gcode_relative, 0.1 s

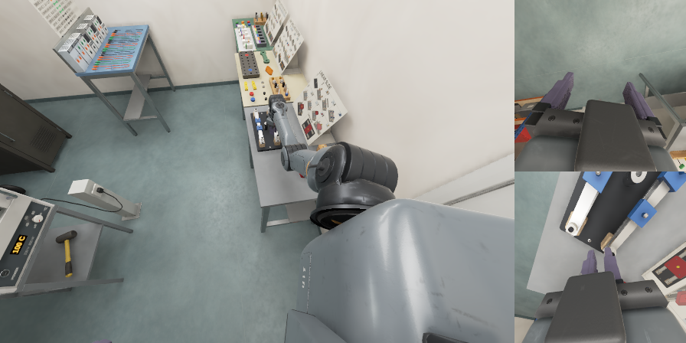R 239 -792 977, -1 0 -100, -41 -91 0, 18. L 579 275 1051, 0 0 -100, 0 -100 0, 94. Base. Head -77 60. Camera 175 -65 1754, 11 -49 -87, -98 -22 0

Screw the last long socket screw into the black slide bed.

T1 G91 G1 X-3.8 Y-1.6 Z-1.5 A0.0 B-0.1 C12.0 S17.9
